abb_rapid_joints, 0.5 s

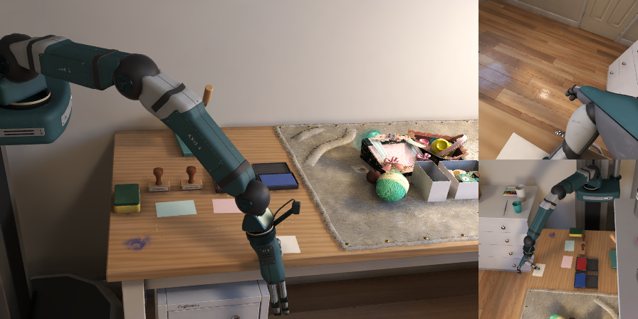R joints 36 80 52 30 70, 648 -384 717, 37 43 -82, -9 -87 -49, 96, tips 15 -36 106, 21 130 107, 4 130 108. Torso joints 645. Camera 341 -1267 1543, 18 85 -49, 98 -18 5
MoveAbsJ [36.1,79.9,52.4,29.9,70.2], vmax, fine, tool0;
g_MoveTo 96.0;
Set_thumb [15.2,-36.4,106.2];
Set_index [21.2,129.9,106.7];
Set_middle [3.9,130.3,108.2];
Set_torso [644.9];

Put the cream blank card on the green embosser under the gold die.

MoveAbsJ [40.5,78.5,55.8,27.9,70.0], vmax, fine, tool0;
Set_thumb [13.9,-36.0,106.5];
Set_middle [4.0,129.7,108.8];
